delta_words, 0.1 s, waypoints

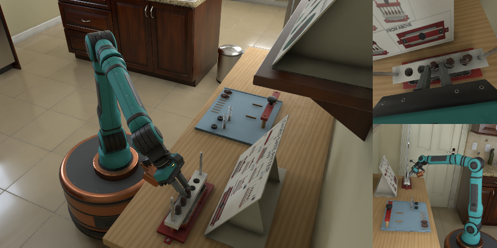R 3 860 754, 55 80 -25, -42 0 -91, 21. Base. Camera 948, 1 61 80, 100 -1 0

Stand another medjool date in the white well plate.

R down 2 tipaway 0 close 2 B500500500
